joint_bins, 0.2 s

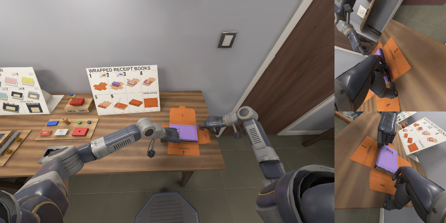R joints 70 39 -68 80 74 -82 -72, 460 -270 18, 2 7 -100, 39 92 7, 28, tips 16 17 107, 16 77 107, 6 44 74, -10 40 66, -22 40 59. L joints 30 49 -94 90 60 -49 -43, 421 -50 7, 26 -2 -97, 10 99 1, 28, tips 16 -17 106, 16 -77 107, 6 -44 74, -10 -40 67, -22 -39 60. Torso joints 614. Base. Head -4 50. Camera 110 -6 650, 64 -4 -77, -7 -100 0

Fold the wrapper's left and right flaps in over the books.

128 128 128 128 128 128 128 75 128 128 128 128 128 128 128 128 128 128 128 128 128 128 128 125 129 130 125 129 128 127 75 128 128 128 128 128 128 128 128 128 128 128 128 128 128 128 128 128 128 128 128 128
